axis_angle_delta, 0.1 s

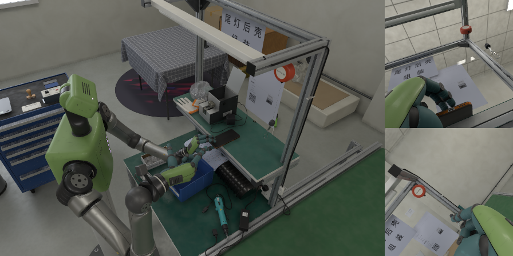R 469 -263 708, 22 97 3, 97 -23 5, 72, tips 15 -12 123, 16 105 124, 6 44 74, -10 40 66, -21 39 59. L 619 124 343, 100 5 1, 1 1 -100, 34, tips 15 -22 124, 24 -71 126, 6 -71 125, -10 -40 66, -22 -39 60. Camera 440 -889 1329, 5 76 -65, 100 -7 0

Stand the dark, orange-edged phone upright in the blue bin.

right position: 0.0 0.0 0.0; gripper: 7.2; thumb: 0.0 0.0 0.0; index: 0.0 0.0 0.0; middle: 0.0 0.0 0.1; ring: 0.0 0.0 -0.1; little: -0.1 0.0 0.1
left position: 0.6 0.3 0.0; rotation: 0.86 0.48 -0.19 0.2; gripper: 3.4; thumb: 0.0 0.0 0.0; index: 0.0 0.0 0.0; middle: 0.0 0.0 0.0; ring: 0.0 0.0 0.0; little: 0.1 0.0 -0.1
